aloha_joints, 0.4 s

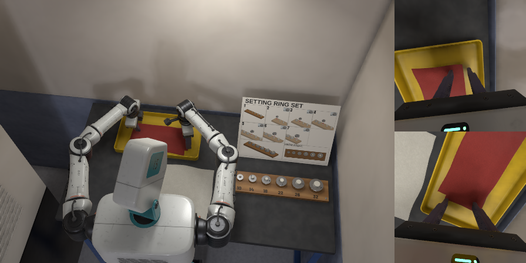R joints 83 9 -86 50 83 -86 -63, 604 -91 26, 2 1 -100, 97 23 2, 76. L joints 89 14 -102 47 -89 68 -60, 679 151 26, 25 -2 -97, 97 -8 25, 43. Torso joints 349. Base. Camera -445 -222 1739, 54 4 -84, 5 -100 -2
[1.554, 0.247, -1.784, 0.820, -1.556, 1.183, -1.054, 0.34, 1.454, 0.160, -1.507, 0.864, 1.447, -1.509, -1.096, 0.59, 0.349, 0.000, 0.000, 0.000]

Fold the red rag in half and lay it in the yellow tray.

[1.549, 0.246, -1.785, 0.815, -1.557, 1.178, -1.057, 0.34, 1.436, 0.148, -1.512, 0.840, 1.436, -1.494, -1.107, 0.59, 0.349, 0.000, 0.000, 0.000]
